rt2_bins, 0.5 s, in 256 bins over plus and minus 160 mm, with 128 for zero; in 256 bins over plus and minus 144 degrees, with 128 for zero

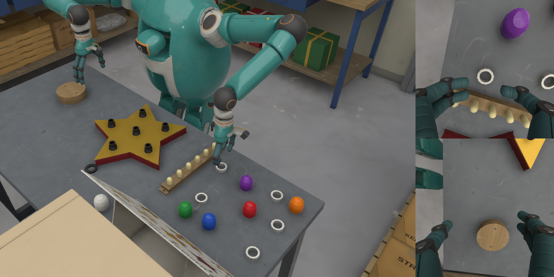R 354 -135 144, 0 0 -100, 97 22 0, 115, tips 0 -67 145, 12 65 147, -12 66 147. L 301 507 60, -1 1 -100, 95 30 -1, 48, tips 0 33 129, 12 -32 130, -12 -32 130. Base. Camera 1034 1074 948, -57 -49 -66, -66 75 1

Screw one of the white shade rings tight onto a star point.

0 128 128 128 128 128 128 21 128 128 128 128 128 128 128 128 128 130 127 99 127 128 128 157 128 128 128 128 128 128 128 128 128 128 128 128
